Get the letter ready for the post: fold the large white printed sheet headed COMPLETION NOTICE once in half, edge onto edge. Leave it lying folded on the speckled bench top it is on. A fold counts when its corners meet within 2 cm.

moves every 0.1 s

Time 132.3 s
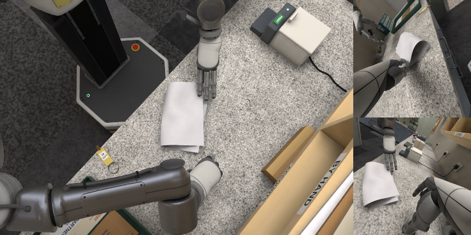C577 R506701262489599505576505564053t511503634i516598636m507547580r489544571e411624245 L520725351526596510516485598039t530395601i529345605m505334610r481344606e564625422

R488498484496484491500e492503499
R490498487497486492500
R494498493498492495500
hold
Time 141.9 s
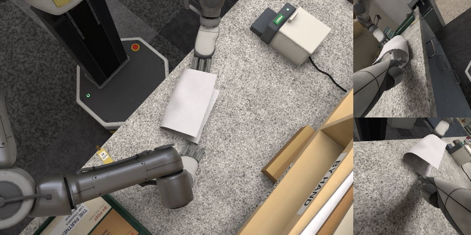C577 R496727258496594466534534588039t531605601i529655604m505666610r481656606e413635248 L517738363518598493527502596039t531395600i529345604m505334609r481344606e561637444

hold
Rm500500499
hold
Rm500499500
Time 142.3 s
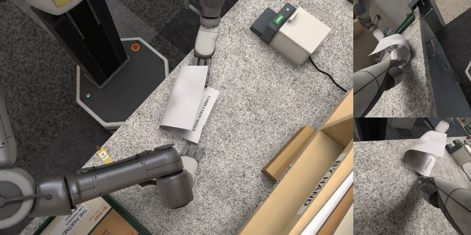C577 R496727258496594466534534588039t531605601i529655604m505666609r481656606e413635248 L517738363518598493527502596039t531395600i529345604m505334610r481344606e561637444

hold
hold
hold
hold
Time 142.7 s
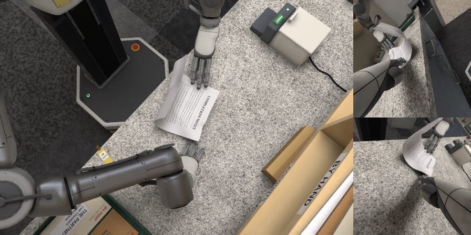C577 R496727258496594466534534588039t531605601i529655604m505665610r481656606e413635248 L517738363518598493527502596039t531395600i529345604m505334610r481344606e561637444

hold
Lm499502502
hold
hold
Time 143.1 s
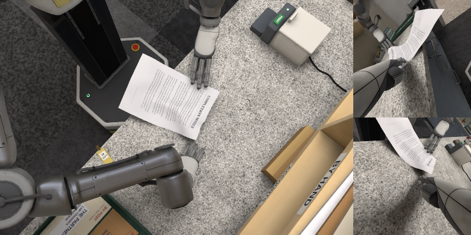C577 R496727258496594466534534588039t531605601i529655604m505665610r481656606e413635248 L517738363518598493527502596039t531395600i529345604m504334610r481344606e561637444

Lm500502502
hold
hold
Lm501502502
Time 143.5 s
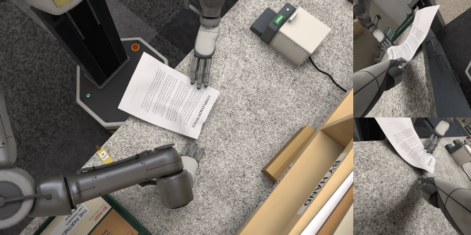C577 R496727258496594466534534588039t531605601i529655604m505665610r481656606e413635248 L517738363518598493527502596039t531395600i529345604m504334610r481344606e561637444

hold
hold
hold
Lt500501501
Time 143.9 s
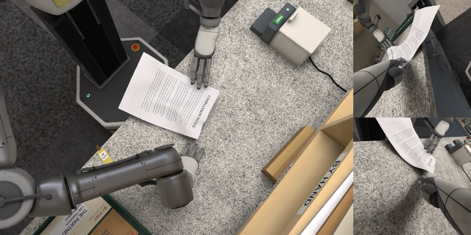C577 R496727258496594466534534588039t531605601i529655604m505665610r481656606e413635248 L517738363518598493527502596039t531395600i529345604m504335610r481344606e561637444

hold
Lt500501500
hold
Lt500499500
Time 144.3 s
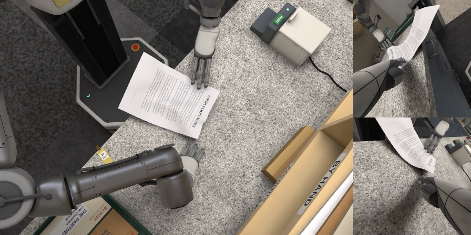C577 R496727258496594466534534588039t531605601i529655604m505665610r481656606e413635248 L517738363518598493527502596040t530396600i529345604m504334610r481344606e561637444

Lt500498499m501502503
hold
Lt500501501
hold
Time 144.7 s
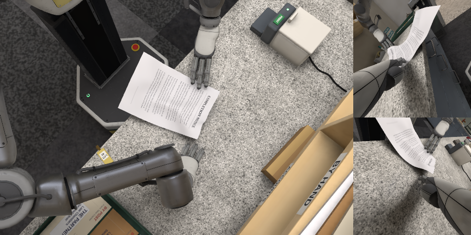C577 R496727258496594465534534588039t531605601i529655604m505665610r481656606e413635248 L517738363518598493526502596039t531395600i529345604m504334610r481344606e561637444

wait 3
Lm502502502
hold
R499492499 Lt500501501
R499478496e501484496
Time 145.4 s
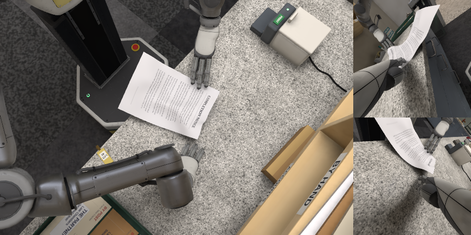C577 R496726258496594466534534588039t531605601i529655604m505665610r481656606e413634248 L517738363517598493526502596039t531395600i529345604m505334610r481344606e561637444

R499468493500501500500e498480495
R497468494502504500500e493484496 Lt500500501m501502502
R493471494505507499500e487488496 L497500499500499499500
R489475495508510497500e481488495 L494501494500496499500t500501501
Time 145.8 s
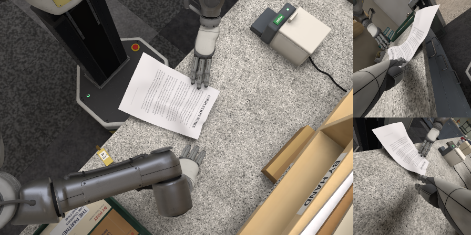C577 R495714255495595469538531587039t531605601i529655604m505665610r481656606e409627245 L517738363518598493526502597039t531395601i529345604m505335611r481344606e561637444

R486476497510513496500 L492501490501494500500t500499499
R483477498511514496500 L492500489501494500500t500499498
R479480500511513497500 L492500489501494499500t500499499
R475482502511513497500 L492500489501494499500t500502502m500501502
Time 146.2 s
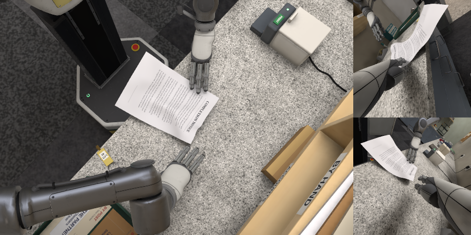C577 R489705254496598482554517583039t531605601i529655604m505665610r481656606e396622243 L514738359518598494519503598037t531394599i529345604m505335610r481344606e560641439

R472485505511514496500 L492500490501494500500
R469487506511514496500 L493500490501494500500
R473491506509511497500 L494500492501495499500m500502502
R485496504
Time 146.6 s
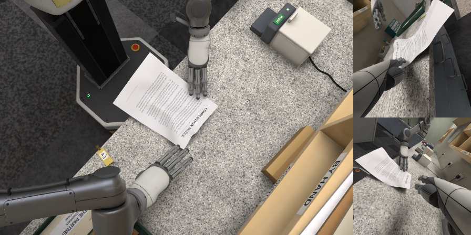C577 R477699257500600499571501571039t531605601i529655604m505665610r481656606e379618244 L511738354519598496509502600039t531395601i529345604m505334610r481344606e559645434

hold
hold
hold
hold
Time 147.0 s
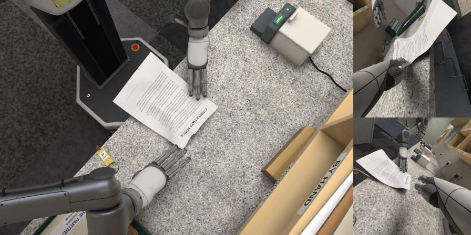C577 R476699257500600500571500570039t531605601i529655604m505665610r481656606e378618244 L511738354519598496509502600039t531395600i529345604m505334610r481344606e559646433

Lm500502502
Rt499496504i499498503m500498502
Rt494474522i495488513m499476519r501488511
Rt487438535i491475521m499418521r503446525
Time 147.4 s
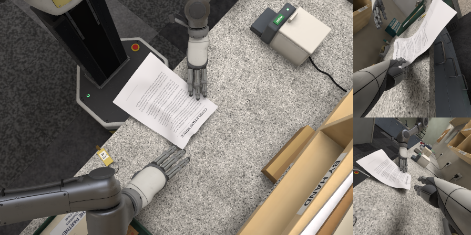C577 R476699257500600500571500570041t529597609i527651609m505658617r481653609e378618244 L511738354519598496509502600039t531395600i529345604m505334610r481344606e559646433

Rt482405528i490467523m501392482r506402502
Rt486418511i493470516m503419449r507408459
Rm502469453r506450444 Lt500501502
Rt497476495
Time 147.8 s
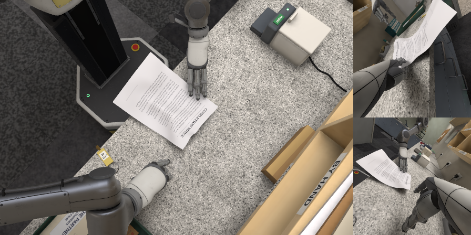C577 R476699257500600500571500570062t510501636i517611635m506548585r489544584e378618244 L511738354519598496509502600039t531395600i529345604m505334610r481344606e559646433

hold
Rr500500496 Lt499502502
R499499502500501500500t500502500i499502499m500500499 Lt499503503
R493499506504505498500t501507501i500499500 Lt499503504
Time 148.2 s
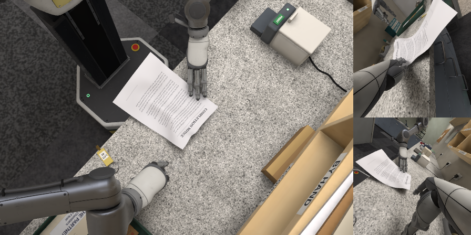C577 R476699257500600500572500570069t509491633i516606636m506547581r489543572e378618244 L511738354519598496509502600039t531395600i529345604m505335610r481344606e559646433

R485499511507511496500t502509501i500496500 Lt500501501
R480499514509514494500t502510500i500494499e471494506 Lt500501502
R480499516510514494500t502510500 Lt499502503
R480500515510514494500t502510500i500498498
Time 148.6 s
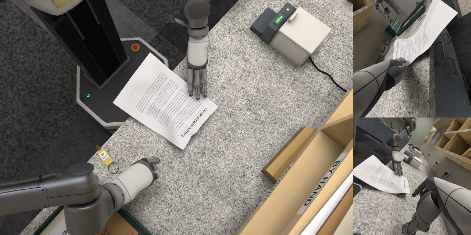C577 R469699263508599512582487555052t511504634i516597636m506547580r489543572e367616246 L511738354519598496508502600039t531395600i529345604m505335610r481344606e559646433

R480500516510514494500t502510500i500497499 Lt499503503
R480500516510514494500t502510500i500493500
R480501517510514494500t502510500i500490500
R480501518510514494500t500502500i500490500 Lt500502502
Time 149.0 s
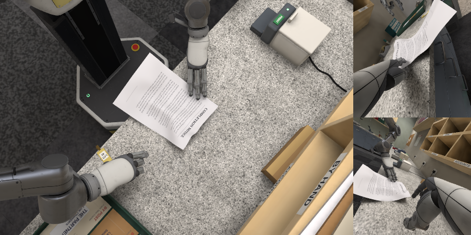C577 R461699270520595523590473534036t513517634i516590636m506547580r489543572e354614251 L511738354519598496509502600039t530396601i529345604m505335610r481344606e559646433

R480501518510514494500t500501500i500491500 Lt500501502m500501501
R479501518510514494500t500501500i500496500
R479501518510514494500t500501500i500497500
R479501519510514494500t500502500
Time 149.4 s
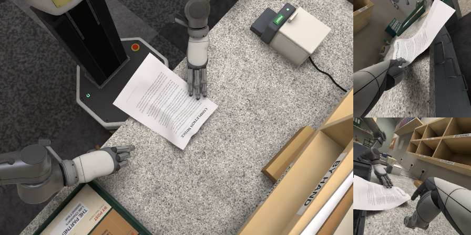C577 R453699277534589531592462510030t513518634i516583636m506547580r489543572e342614257 L511738354519598496509502600039t531395601i529345604m504335610r481344606e559646433

R479501519510514494500t500501500i500496500r500500499
R479502520510514494500t500502499i500495499m500500498r500501497 Lt499502503
R479502520510513494500t500501500i499500500m500500501r500501500 Lm501500501
R480502522508510493500i500502500m500500501r500500501 Lt499503503
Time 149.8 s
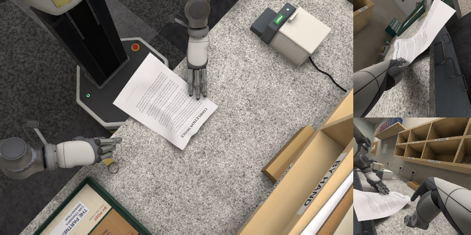C577 R445700285547581535588455486026t514520634i516579635m506547579r489544570e326623269 L511738354519598496508502600039t531395601i529345604m505334610r481344606e559646433

R482503525504507492500
R487506531501504491500
R492509537498501490500 Lt500502502m500501500
R498511544497500490500
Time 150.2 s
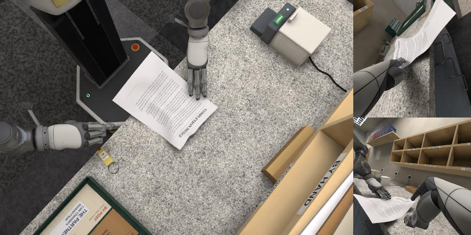C577 R439702297560573533580444479028t514520634i517581635m506547580r489544571e313639287 L511738354519598496508502600040t530396601i529345604m505334610r481344606e559646433

R502513550497500490500 Lt499502503m500500499
R505514553498500490500 Lt499503504
R505514552498500490500e496545559 Lt500501502
R503509535498499493500e498527540 Lt499502503
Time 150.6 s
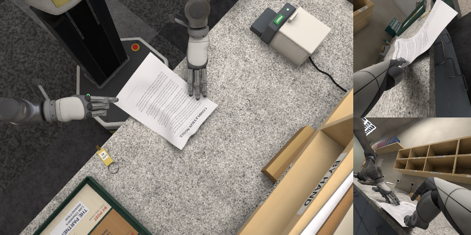C577 R441707317570565530571432481028t514520634i517581635m506547580r489544571e308659311 L511738354519598497508502600039t531395601i529345604m505334609r481344606e559645433

Re500510515 Lm500500501
Lt499504504
Lt499503504
hold
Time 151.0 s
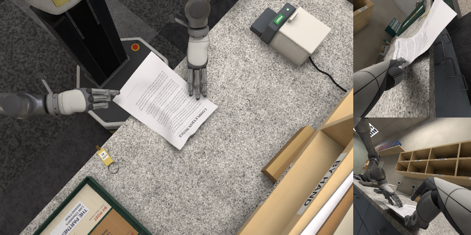C577 R441708321571563530569430482028t514520634i517581635m506547580r489544571e308662315 L511738354519598496509502600040t530395601i529345604m505334610r481344606e559645433

Lm500501500
hold
hold
hold
hold
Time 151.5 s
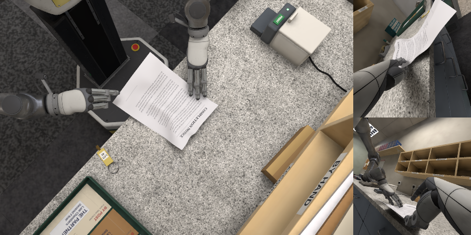C577 R441708321571563530570430482028t514520634i517581635m506547580r489544571e308662315 L511738354519598496509502600039t531395601i529345604m505335610r481344606e559645433

L500499501e502496496
L500487501e504489497
L500476500500501500500e506481497
R499499502 L499479498499506500500t500500499
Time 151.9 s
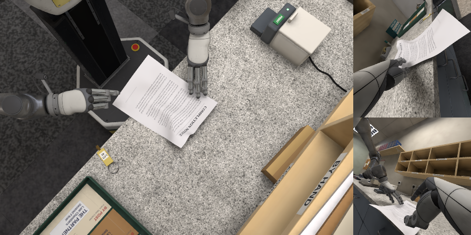C577 R441708321571563530570430482028t514520634i517581635m506547580r489544571e308662315 L511732353519598496510502599041t530398604i529345604m505335610r481344606e561641433

L499489496499511500500t501498498
L498496491498515500500
L497498485498518501500
L496499480498519501500t500499499
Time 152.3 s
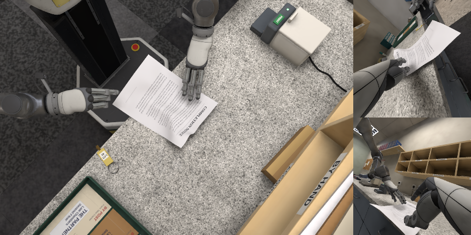C577 R441708321571563530570430482028t514520634i517581635m506547580r489544571e308662315 L510730348517598489533505594040t530396602i529345604m505335610r481344606e562636431

L494499478497519501500
L493498479497519500500
L492500482498518500500
L490506485498512501500
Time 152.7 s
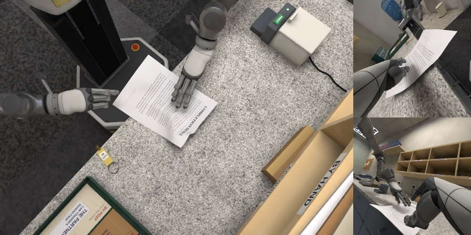C577 R441708321571563530570430482028t514520634i517581635m506547580r489544571e308662315 L507730339513598482557507582039t530395601i529345604m505335610r481344606e563634423

L489514489499506501500e496513487
L492517494e495516490
L496517498e495516497
L499515501e495516502
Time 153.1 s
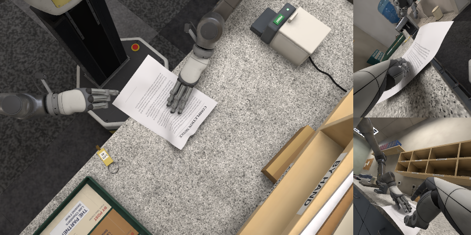C577 R441708321571563530570430482028t514520634i517581635m506547580r489544571e308662315 L504738336512598482559508580039t530395601i529345604m505335610r481344606e561640419

L499511501
L500506501
L499503501500499500500t500501501
L497502500500492499500
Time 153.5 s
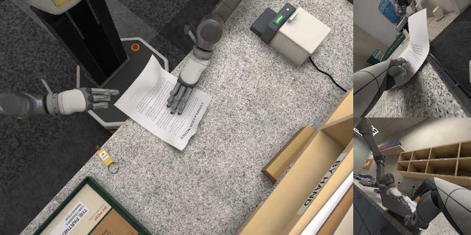C577 R441708321571563530570430482028t514520634i517581635m506547580r489544571e308662316 L504740336511598481557509581036t531392597i529345604m505334610r481344606e560643420

L494501499500485499500t499503503
L493501498501482499500t499505506
L494501497501481499500m500500501e494513491
L495501495500481499500t499504505e493514490
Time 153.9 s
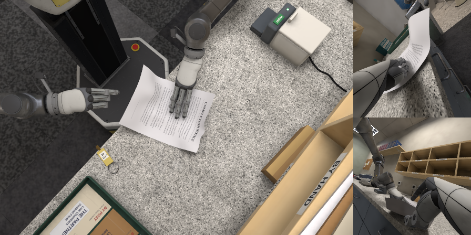C577 R441708321571563530570430482028t514520634i517581635m506547580r489544571e308662315 L501740335515598484535510593037t531393597i529345604m505334610r481344606e558649419

L496501494500482499500t499505506e492515490
L498501496501488499500e494510492
Le497505495
hold
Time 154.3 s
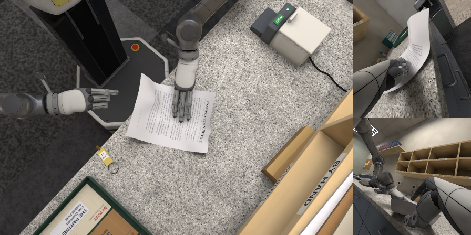C577 R441708321571563530570430482028t514520634i517581635m506547580r489544571e308662315 L501739333517598486522510597037t531393598i529345604m505334610r481344606e556653418

Lt499505506
hold
hold
Lt499505507
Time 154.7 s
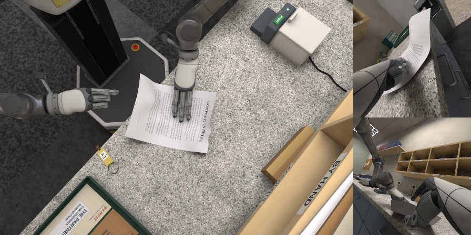C577 R441708321571563530570430482028t514520634i517581635m506547580r489544571e308662315 L501739333517598486522510597037t531393598i529345604m505334610r481344606e556653418

Lm499501500
R506497500t501503500i500497500 Lt498506507
R520492497498499499500t501505500i500495500 Lt498508509
R531489494497498498500t501505500 L501502501
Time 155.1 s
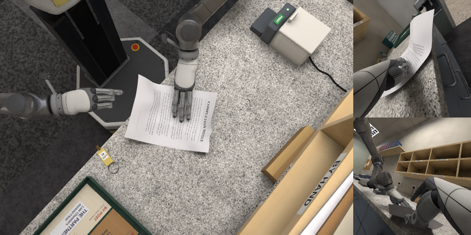C577 R447706320572563530569429484023t514524634i517578635m507547580r489544571e311663310 L500739333517597486522510597037t531394599i529345604m504335610r481344606e556653417

R532492493497497498500t501504500i500495500 Lm501500500
R529499495498497498500t499500500i500499500 Lt498508509
R525508496498499497500t500503499i500496499m500500498r500500498
R521514497t500501500i499498500m500501500r500500501 Lt498508509m500499500
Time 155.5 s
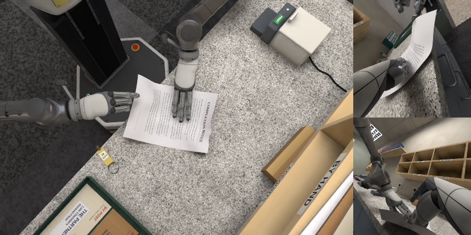C577 R459708317573561530567427488018t515527634i517574635m507547579r489544570e322668297 L500739333517597486522510597038t531394599i529345604m505335610r481344606e556653418

R518515498499500498500t500502500i500498500m501500500r500500501 Lt498509510
R515513498t500502500i500498500m500500499r500500499
R513510498t500501500i499500500m500500501r500500499
R510508499i499501500r500500501
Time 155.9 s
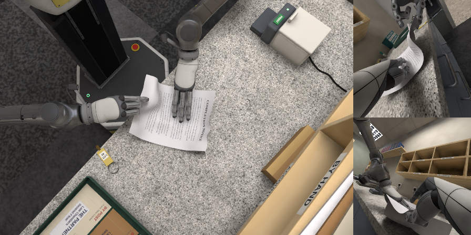C577 R465713316574560530566425488016t515528634i516573635m507547580r489543570e328676298 L500739333517597486522510597039t531395599i529345604m505334610r481344606e556653418

Ri500501500r500500501
Lt498508509
Lt498507508
R500499501 Lt498506508
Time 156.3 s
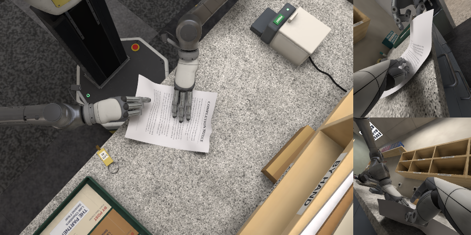C577 R466714316574561530566426488017t515528634i517574635m507547580r489544571e329677298 L500739333517597486522510597039t531395599i529345604m505334610r481344606e556653418

Lt498507508
Rt501503500i500496500 Lt499505506
Rt501504500 Lt499503503
Ri500496500 Lt499504505
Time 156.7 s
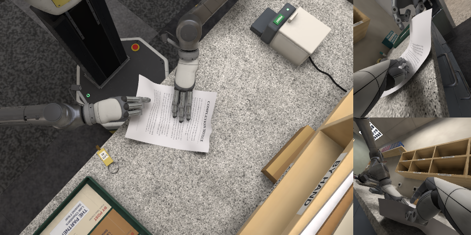C577 R466714316574561530566426488013t515530634i517571635m507547580r489544571e330677298 L501739333517598486522510597038t531394598i529345604m505334610r481344606e556653418

Rt501503500i500495500
Rt500503500 Lt499502504
Ri500495500 Lt499503504m500501500
Rt500503500i500495500 Lt500500501
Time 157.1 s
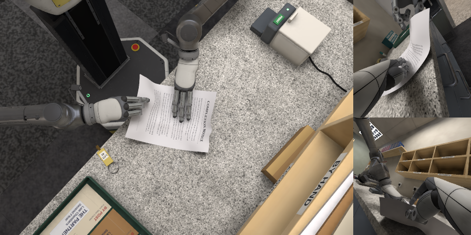C577 R466713316574561530566426488006t516534634i517565636m507547580r489544571e330677298 L501740333517598486522510597037t531393598i529345604m505334610r481344606e556653418

Rt500503500i500495500 Lt500499499
Rt501503500i501495500 Lt500498498
Rt501503500i501495500 Lt500501501m500500501
Rt501503501i501495500 L500500501501500499500t499502502i500500501
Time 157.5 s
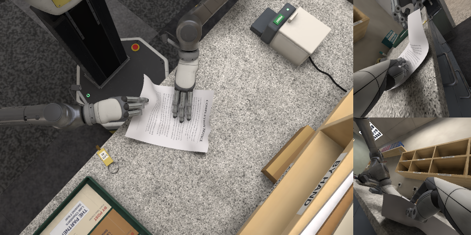C577 R466714316574561530566426488000t516538634i518559636m507547580r489544571e329677298 L501740333518597487522509597036t532391596i529345604m505333609r481344606e556653417

Rt500503501i500495500 Lt499503503m500501502
Rt501504500i501495499
Rt501506500i501494499 Li500501501
Rt501506500 Lt500500501
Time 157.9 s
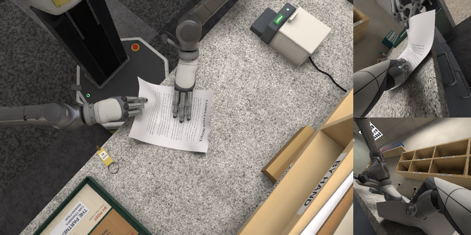C577 R466713316574561530566426488000t517540635i518555636m507547580r489544571e329677298 L501740333518597486522509597037t531393596i529345604m505334610r481344606e556653417

Rt501507500 Lt500499500m500502501
Rt501505498i500498499 Lt500500501
Rt501510497i501492498m500500498r500500499 Lt500501501
Rt502514495i502487496m500500496r500500497 Li500501501m500501502
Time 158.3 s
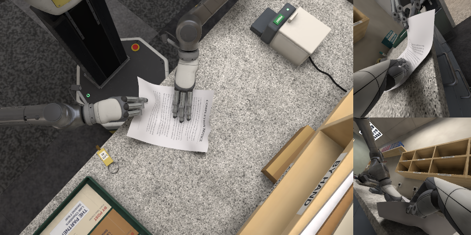C577 R466714316574561530566426488000t517542635i518555636m507547579r489544571e329677298 L501740333518597487522509597036t531392596i529345604m505334609r481344606e556653417

Rt502515495i502486495r500500497 Lt499502503
Rt502515495m500500497r500500497
Rt502516495m500500497r500500497
R500500502t502516495m500500497r500500497 Lt500501501
